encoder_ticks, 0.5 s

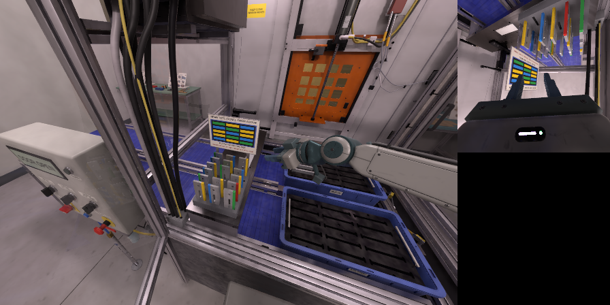R joints -91 -38 -63 124 -13 22 -37, 487 145 1285, 52 66 -54, -84 52 -17, 42. Torso joints 587. Base. Head 16 35. Camera 8 174 1616, 78 23 -58, 28 -96 0
1013,1615,1333,3459,1904,2304,1627,42,587,0,0,2048,2231,2452

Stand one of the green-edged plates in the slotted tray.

845,1516,1244,3453,1905,2445,1532,42,587,0,0,2048,2230,2452
